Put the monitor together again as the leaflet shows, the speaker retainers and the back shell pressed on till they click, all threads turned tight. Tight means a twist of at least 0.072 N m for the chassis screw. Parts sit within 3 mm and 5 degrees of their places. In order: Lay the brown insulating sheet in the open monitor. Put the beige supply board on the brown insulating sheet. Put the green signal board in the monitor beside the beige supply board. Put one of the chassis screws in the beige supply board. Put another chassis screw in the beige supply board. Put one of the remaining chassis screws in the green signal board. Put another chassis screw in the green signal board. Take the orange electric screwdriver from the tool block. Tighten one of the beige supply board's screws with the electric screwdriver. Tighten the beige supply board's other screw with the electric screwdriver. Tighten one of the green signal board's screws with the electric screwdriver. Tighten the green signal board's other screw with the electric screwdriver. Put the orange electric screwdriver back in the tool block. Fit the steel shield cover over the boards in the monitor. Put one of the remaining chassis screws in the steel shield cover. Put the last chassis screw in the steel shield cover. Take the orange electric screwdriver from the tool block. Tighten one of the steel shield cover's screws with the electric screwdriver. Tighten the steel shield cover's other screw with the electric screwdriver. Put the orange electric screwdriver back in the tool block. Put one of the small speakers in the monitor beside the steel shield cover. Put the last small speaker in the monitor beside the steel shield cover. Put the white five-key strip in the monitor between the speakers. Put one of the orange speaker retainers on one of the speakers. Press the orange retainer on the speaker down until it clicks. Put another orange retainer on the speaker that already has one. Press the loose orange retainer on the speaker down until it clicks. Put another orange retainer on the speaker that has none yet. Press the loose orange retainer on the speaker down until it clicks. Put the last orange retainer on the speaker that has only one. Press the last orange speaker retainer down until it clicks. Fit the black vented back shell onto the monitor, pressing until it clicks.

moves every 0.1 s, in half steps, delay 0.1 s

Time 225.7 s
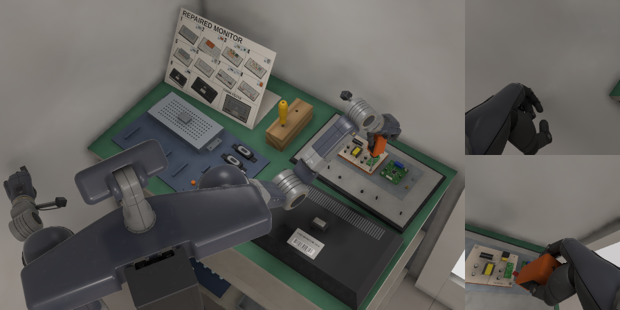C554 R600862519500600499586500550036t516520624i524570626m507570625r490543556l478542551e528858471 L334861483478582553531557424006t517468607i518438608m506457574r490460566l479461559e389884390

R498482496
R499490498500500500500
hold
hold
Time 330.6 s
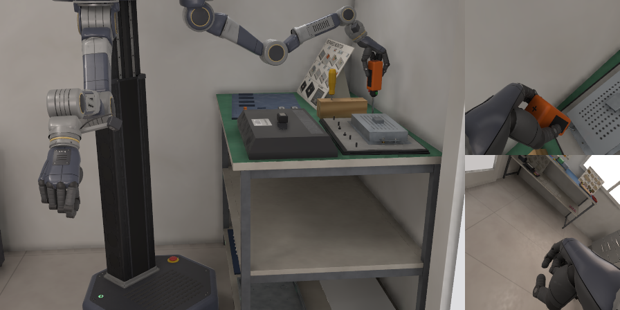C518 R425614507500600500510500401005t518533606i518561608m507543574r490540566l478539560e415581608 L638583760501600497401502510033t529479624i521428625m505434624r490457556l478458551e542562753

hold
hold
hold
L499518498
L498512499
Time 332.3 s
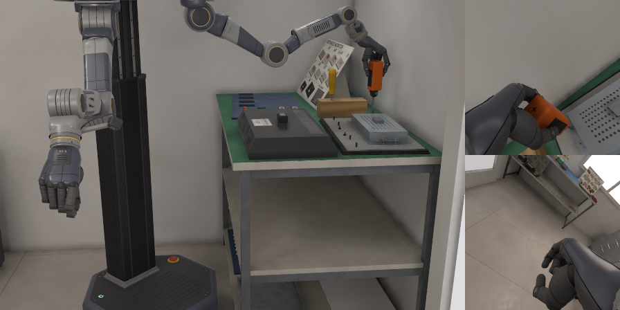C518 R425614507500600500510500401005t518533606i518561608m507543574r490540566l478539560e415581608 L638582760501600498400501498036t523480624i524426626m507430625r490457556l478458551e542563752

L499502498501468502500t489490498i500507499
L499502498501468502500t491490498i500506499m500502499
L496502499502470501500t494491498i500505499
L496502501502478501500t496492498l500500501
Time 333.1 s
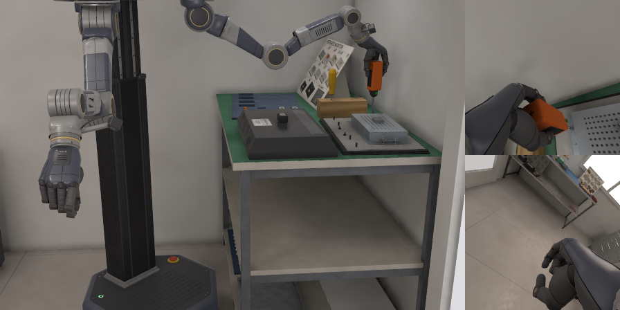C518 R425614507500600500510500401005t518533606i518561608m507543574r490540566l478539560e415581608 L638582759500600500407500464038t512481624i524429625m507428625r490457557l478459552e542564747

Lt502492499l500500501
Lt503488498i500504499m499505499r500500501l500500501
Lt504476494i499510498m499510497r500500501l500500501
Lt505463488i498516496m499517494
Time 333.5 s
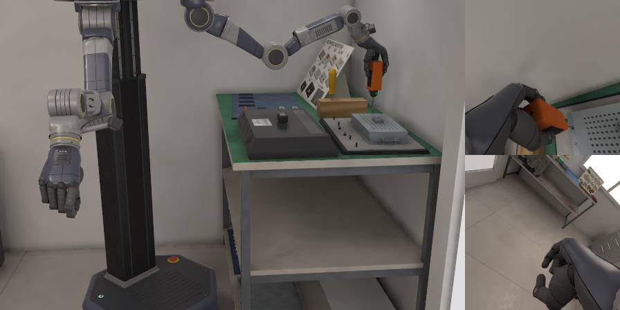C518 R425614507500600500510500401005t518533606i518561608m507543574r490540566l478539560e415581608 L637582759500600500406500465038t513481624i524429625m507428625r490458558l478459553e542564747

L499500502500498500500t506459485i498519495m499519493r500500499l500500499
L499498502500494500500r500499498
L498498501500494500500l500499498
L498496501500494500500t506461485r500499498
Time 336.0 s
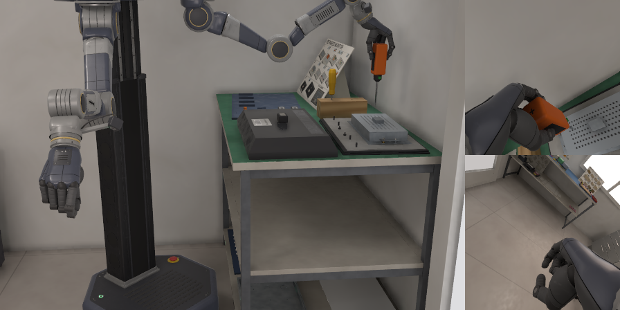C518 R425614507500600500510500401005t518533606i518561608m507543574r490540566l478539560e415581608 L635565737498600500400498492036t517479624i525428625m507429625r490457556l478458551e546557741

L484496412498536499500
L486496413498536499500
L487496411498534499500
L485496410498534499500
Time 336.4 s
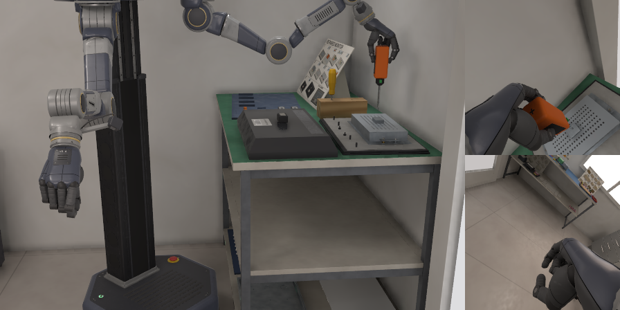C518 R425614507500600500510500401005t518533606i518561608m507543574r490540566l478539560e415581608 L632565718499600499402499519036t517479624i525428625m507429625r490457556l478458551e545558735

L484496412498536499500
L486498413498536499500
L486502414498536499500
L486512421498534501500
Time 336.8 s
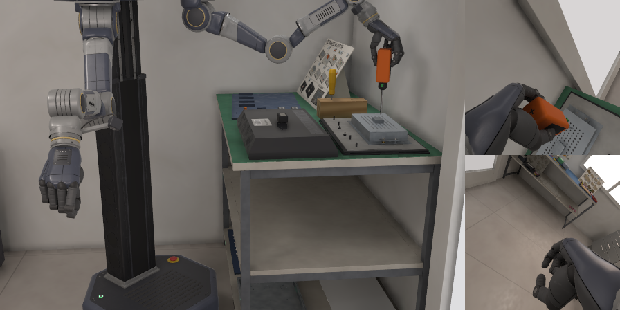C518 R425614507500600500510500401005t518533606i518561608m507543574r490540566l478539560e415581608 L630565698499600499410499544036t517479624i525428625m507429625r490457556l478458551e545556728

L490532443498530501500
L493550467498524499500
L494550486498514499500
L496536499498506499500
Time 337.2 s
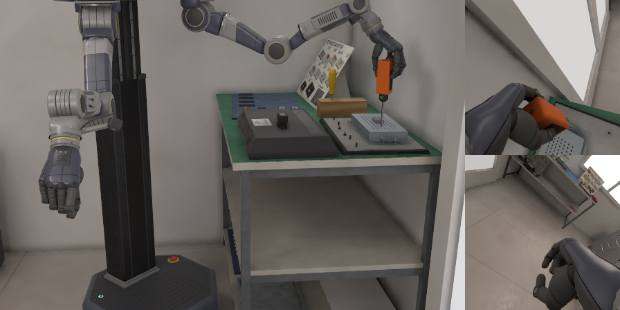C518 R425614507500600500510500401005t518533606i518561608m507543574r490540566l478539560e415581608 L628573686498600499421499562036t517479624i525428625m507429625r490457556l478458551e544556724

L499518504
hold
L498496501500500500500
hold
hold
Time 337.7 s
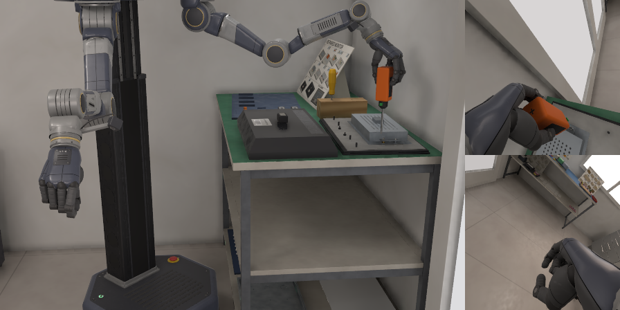C518 R425614507500600500510500401005t518533606i518561608m507543574r490540566l478539560e415581608 L628577686498600498422499563036t517479624i525428625m507429625r490457556l478458551e543559724

L505494504501496498500
L512494503501494498500
L508494502
hold
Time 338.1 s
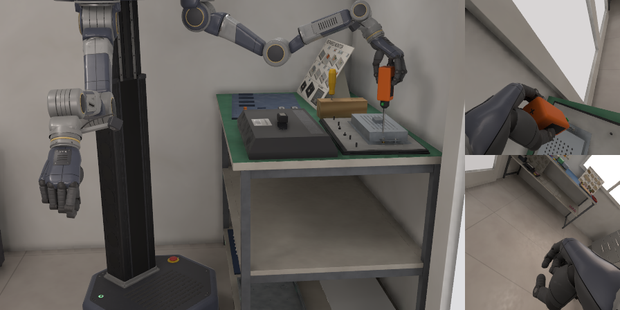C518 R425614507500600500510500401005t518533606i518561608m507543574r490540566l478539560e415581608 L629577686499600499421500561036t517479624i525428625m507429625r490457556l478458551e544558724

hold
L499502504
L501510504
L501512504
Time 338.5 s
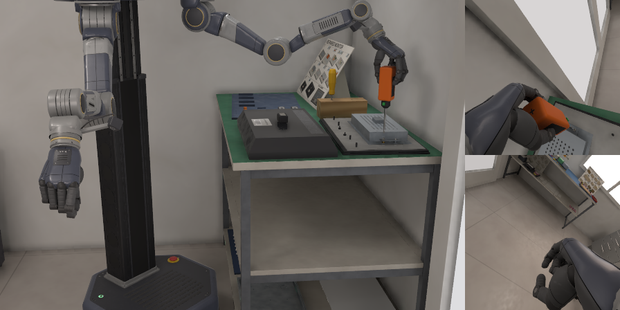C518 R425614507500600500510500401005t518533606i518561608m507543574r490540566l478539560e415581608 L630577686499600499421500561036t517479624i525428625m507429625r490457556l478458551e544557724

L499508504
hold
hold
hold
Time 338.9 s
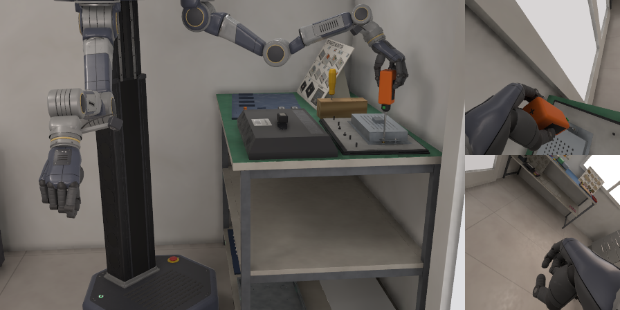C518 R425614507500600500510500401005t518533606i518561608m507543574r490540566l478539560e415581608 L630580687499600499421500561036t517479624i525428625m507429625r490457556l478458551e543558724

L496500501502500501500
L498506501
L498510501
L498508501
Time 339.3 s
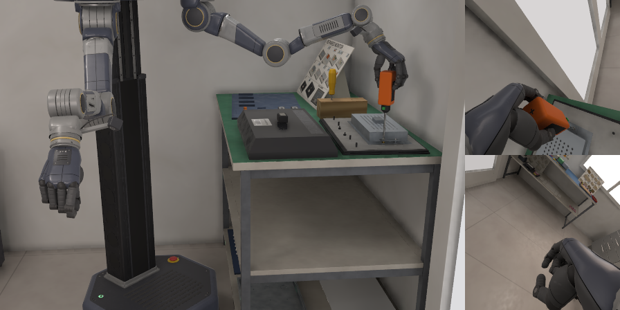C518 R425614507500600500510500401005t518533606i518561608m507543574r490540566l478539560e415581608 L630581687498600500421499561036t517479624i525428625m507429625r490457556l478458551e543558724

L497508503
L497512503
L498514501500500500500
L499518502
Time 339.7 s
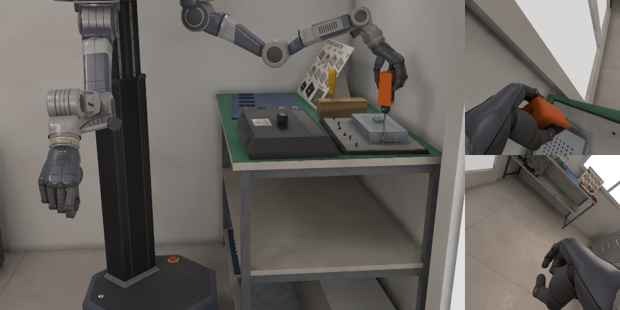C518 R425614507500600500510500401005t518533606i518561608m507543574r490540566l478539560e415581608 L630582687499600499421500561036t517479624i525428625m507429625r490457556l478458551e543559724

L499520502
hold
L497522503
hold
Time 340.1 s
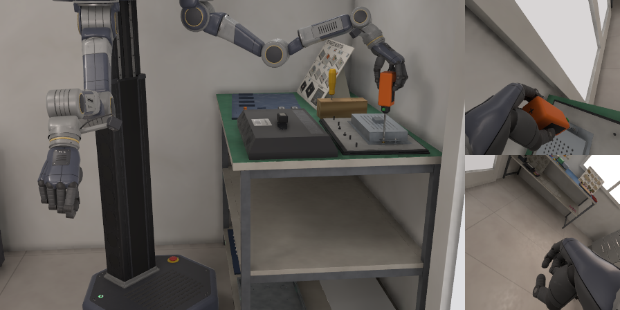C518 R425614507500600500510500401005t518533606i518561608m507543574r490540566l478539560e415581608 L630582687500600499421500561036t517479624i525428625m507429625r490457556l478458551e543559724

hold
hold
L499522504
Lt503461485m499519493
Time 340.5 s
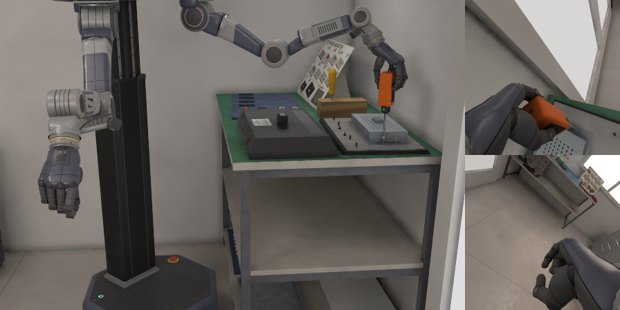C518 R425614507500600500510500401005t518533606i518561608m507543574r490540566l478539560e415581608 L630582687500600499421500561036t517479624i525428625m507429625r490457556l478458551e543559724

L497522503
hold
L497522503
hold
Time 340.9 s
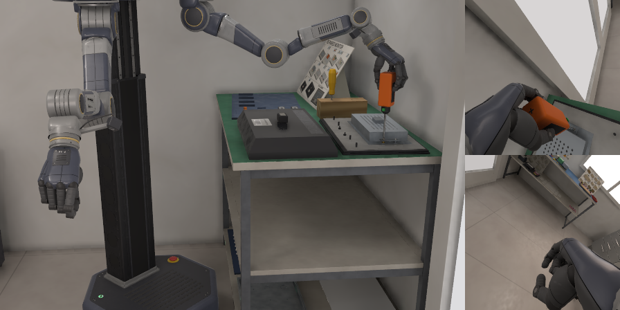C518 R425614507500600500510500401005t518533606i518561608m507543574r490540566l478539560e415581608 L630582687500600499421500561036t516479624i525428625m508429625r490457556l478458551e543559724

L497522503
hold
L499522504
hold
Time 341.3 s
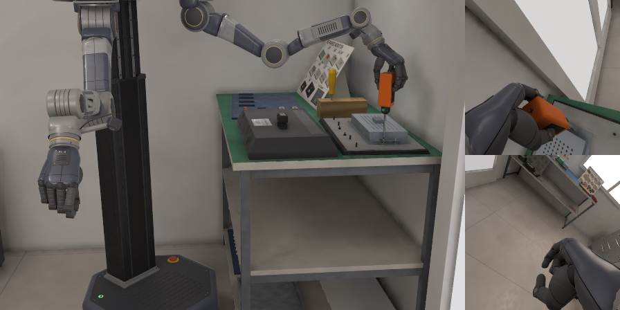C518 R425614507500600500510500401005t518533606i518561608m507543574r490540566l478539560e415581608 L630582687500600499421500561036t516479624i525428625m508429625r490457556l478458551e543560724

L497522503
L497522503
hold
hold
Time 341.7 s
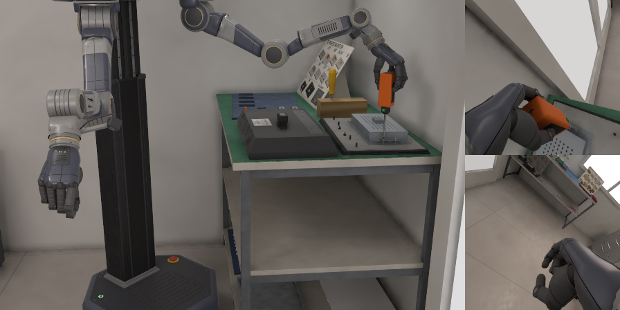C518 R425614507500600500510500401005t518533606i518561608m507543574r490540566l478539560e415581608 L630583687500600499421500561036t516479624i525428625m508429625r490457556l478458551e543560724

L497522503
hold
hold
hold
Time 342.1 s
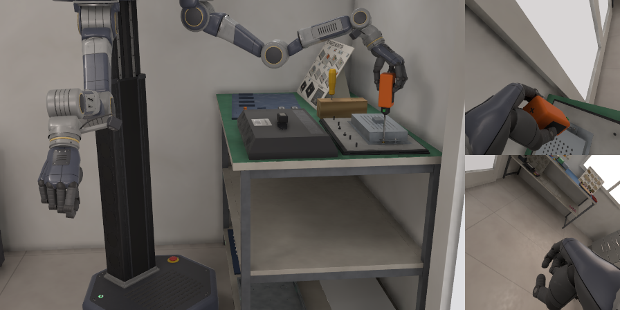C518 R425614507500600500510500401005t518533606i518561608m507543574r490540566l478539560e415581608 L630583687500600499420500560035t521479624i524428625m507430625r490457556l478458551e543560724

Lt496461485m499516494
Lt492461485i498521494m499513495
Lt487460485m499511496
L496522499
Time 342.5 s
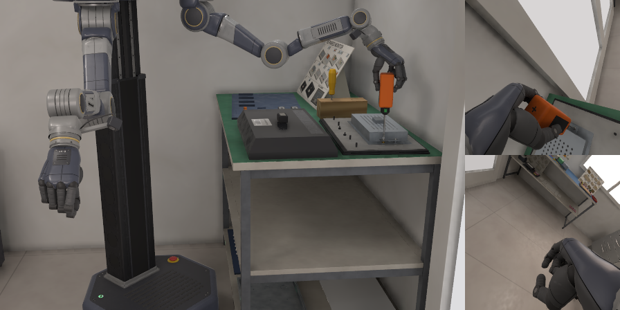C518 R425614507500600500510500401005t518533606i518561608m507543574r490540566l478539560e415581608 L630583687500600499419500559033t531479623i522428625m506435624r490457556l478458551e543560725

Lt482460485m500509497
Lt481460485
L498524499t480460484i501522494
hold
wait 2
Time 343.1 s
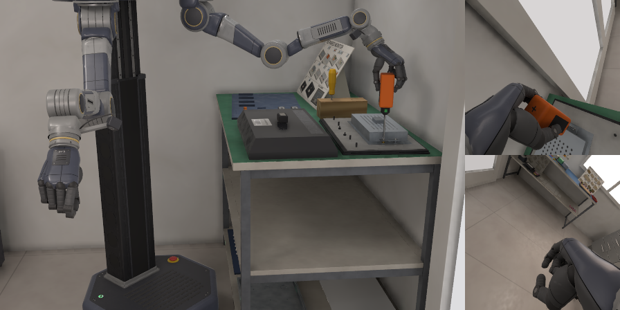C518 R424614507500600500510500401005t518533606i518561608m507543574r490540566l478539560e415581608 L630583687500600499419501559033t530479624i522428625m505435624r490457556l478458551e543560724

L496518501
L496512501
L498506501
L496502501
L496500501
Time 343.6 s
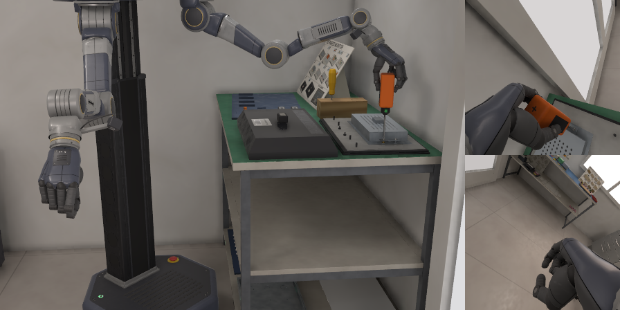C518 R425614507500600500510500401005t518533606i518561608m507543574r490540566l478539560e415581608 L630583687499600499419500558033t529479624i522427625m505434624r490457556l478458551e543560724

Lt480460484i501522494m501510496
hold
hold
hold
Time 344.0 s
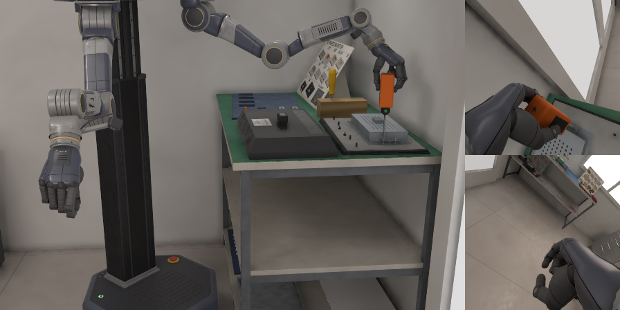C518 R425614507500600500510500401005t518533606i518561608m507543574r490540566l478539560e415581608 L630583687499600499419500559034t528479624i523427625m506434625r490457556l478458551e543560724

L498502501500500500500
L496500501500494500500t479467488i500516496m501507497
L496500501500484500500t481475493i500512498m501504499
L496502499500476500500t483481495i500510498m501503499
